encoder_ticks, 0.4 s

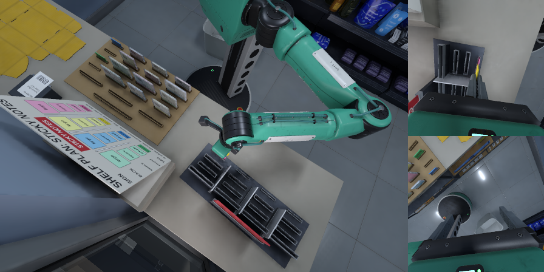R joints 153 82 -118 119 -65 115 -139, 377 -440 340, 0 1 -100, 0 -100 -1, 110. L joints 75 95 -71 121 94 -93 -44, 401 503 140, 0 -1 -100, -94 -33 0, 2. Torso joints 579. Base. Camera 591 595 795, -23 -24 -94, -86 51 8
3785,2977,707,3401,1313,3359,465,110,2902,3125,1240,3420,3112,994,1545,2,579,0,0,2048

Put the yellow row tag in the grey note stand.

3784,2976,706,3400,1313,3359,464,110,2901,3231,1195,3356,3114,1037,1377,0,579,0,0,2048
